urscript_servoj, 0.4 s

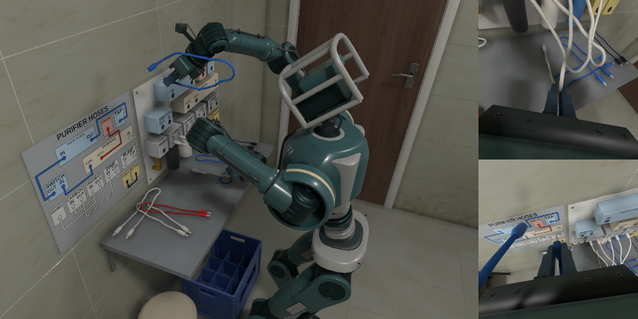R joints 147 -12 -100 50 104 -89 61, 490 97 1370, 73 -4 -68, -3 -100 2, 13. L joints 115 -3 -124 125 31 -61 123, 377 -102 938, 64 -45 -63, -58 -81 -1, 5. Torso joints 376. Base. Camera -62 955 1763, 30 -78 -56, -93 -37 1
servoj([2.5574, -0.2025, -1.7450, 0.8758, 1.8084, -1.5484, 1.0629]) # right
rq_move(225) # right
servoj([2.0060, -0.0584, -2.1710, 2.1802, 0.5376, -1.0663, 2.1409]) # left
rq_move(243) # left
set_torso([0.376])
set_base([0.000, 0.000, 0.0000])

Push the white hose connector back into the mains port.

rq_move(255) # right
servoj([2.2119, -0.0782, -2.1257, 2.1385, 0.9265, -0.9887, 1.9142]) # left
rq_move(255) # left
